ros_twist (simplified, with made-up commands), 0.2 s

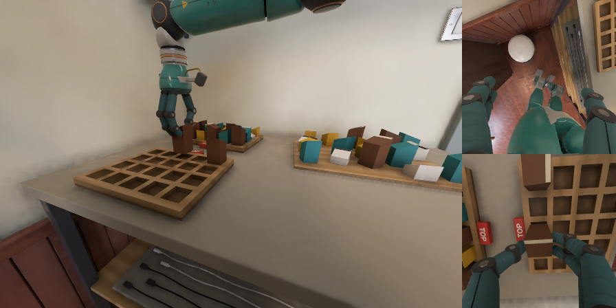R 611 -101 899, 0 0 -100, -68 73 0, 33, tips 0 -25 145, 12 25 147, -12 25 146. L 300 220 1073, 1 0 -100, 38 -93 0, 126, tips 0 75 145, 12 -74 147, -12 -74 147. Base. Head -26 20. Camera 183 -41 976, 85 -41 -34, -44 -90 0

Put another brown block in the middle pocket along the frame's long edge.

right_twist: {linear: {x: -0.006, y: -0.002, z: -0.036}, angular: {x: 0.00, y: 0.00, z: -0.09}}
right_gripper: {position: 0.018}
right_thumb: {thumb_x: 0.000, thumb_y: 0.000, thumb_z: 0.000}
right_index: {index_x: 0.000, index_y: 0.000, index_z: 0.000}
right_middle: {middle_x: 0.000, middle_y: 0.000, middle_z: 0.000}
left_twist: {linear: {x: 0.000, y: 0.000, z: 0.000}, angular: {x: 0.00, y: 0.00, z: 0.00}}
left_gripper: {position: 0.126}
left_thumb: {thumb_x: 0.000, thumb_y: 0.000, thumb_z: 0.000}
left_index: {index_x: 0.000, index_y: 0.000, index_z: 0.000}
left_middle: {middle_x: 0.000, middle_y: 0.000, middle_z: 0.000}
cmd_vel: {linear: {x: 0.000, y: 0.000}, angular: {z: 0.00}}
head: {pan: 0.00, tilt: 0.00}
